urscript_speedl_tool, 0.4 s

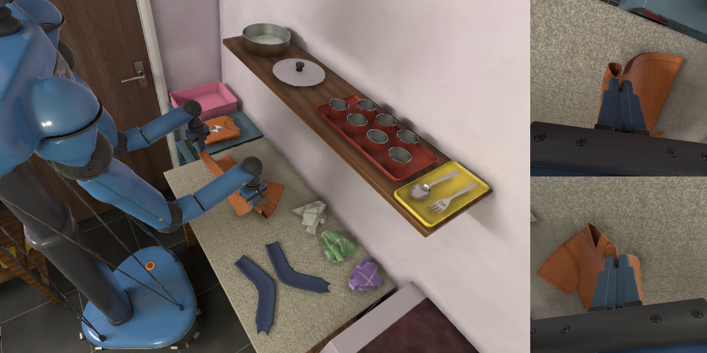R 27 987 732, 7 100 6, -77 9 -64, 3. L -223 987 1036, 7 100 5, 77 -9 63, 4. Base. Camera 1147, 5 75 66, 100 -7 0

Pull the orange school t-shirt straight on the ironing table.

speedl(in_tool([0.000, 0.051, 0.028, 0.17, 0.00, 0.00]), a=5) # right
rq_move(249) # right
speedl(in_tool([0.001, -0.050, 0.029, -0.17, 0.00, 0.00]), a=5) # left
rq_move(255) # left
set_base([0.000, 0.000, 0.000])
